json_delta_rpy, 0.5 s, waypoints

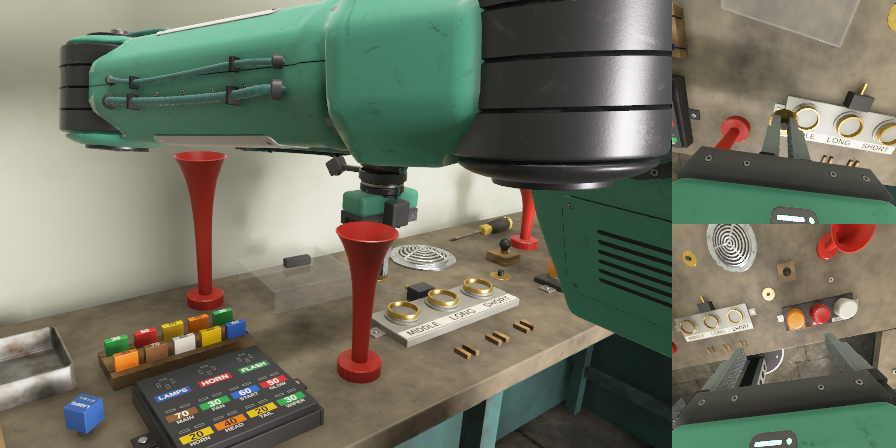R 473 -380 294, 0 0 -100, 0 -100 0, 110. L 486 18 102, 0 1 -100, 5 -100 -1, 11. Base. Camera -103 508 412, 78 -55 -30, -56 -83 4

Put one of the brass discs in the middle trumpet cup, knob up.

{"right": {"position": {"x": -0.2, "y": 0.3, "z": 0.0}, "rotation": {"roll": -0.1, "pitch": -0.1, "yaw": 0.0}}, "left": {"position": {"x": -17.5, "y": -46.7, "z": -37.3}, "rotation": {"roll": -0.3, "pitch": 0.0, "yaw": 0.0}, "grip": 0.00}, "base": {"forward": -0.1, "left": 0.1, "turn_left": 0.0}}
